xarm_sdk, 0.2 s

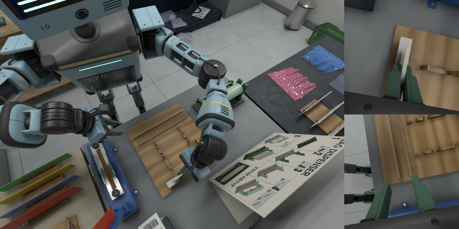R 428 -7 214, -10 49 -86, 98 21 1, 36. L 647 171 73, 9 -49 -87, -98 -20 1, 6. Base. Camera 736 94 758, -46 18 -87, 35 94 0
right.set_servo_cartesian([428.1, -6.8, 214.1, 179.6, -30.2, 102.6])
right.set_gripper_position(278)
left.set_servo_cartesian([646.5, 171.5, 73.2, 179.3, -29.9, -77.9])
left.set_gripper_position(45)
base.move(0.0, 0.0, 0.0)

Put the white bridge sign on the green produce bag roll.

right.set_servo_cartesian([428.0, -6.8, 214.0, 179.6, -30.2, 102.6])
left.set_servo_cartesian([646.4, 171.5, 72.7, 179.3, -29.9, -77.9])
left.set_gripper_position(2)
base.move(-0.2, 0.1, 0.0)
